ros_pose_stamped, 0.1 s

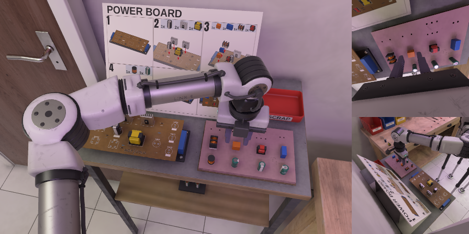R 765 -13 57, 0 1 -100, 31 -95 -1, 34. Camera 376 -95 675, 49 33 -80, 49 -87 -6
pose: {position: {x: 0.7650, y: -0.0130, z: 0.0567}, orientation: {x: -0.987, y: -0.158, z: -0.001, w: 0.004}}
gripper: {position: 0.0341}

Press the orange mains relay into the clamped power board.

pose: {position: {x: 0.7663, y: -0.0147, z: 0.0497}, orientation: {x: -0.988, y: -0.157, z: 0.000, w: 0.000}}
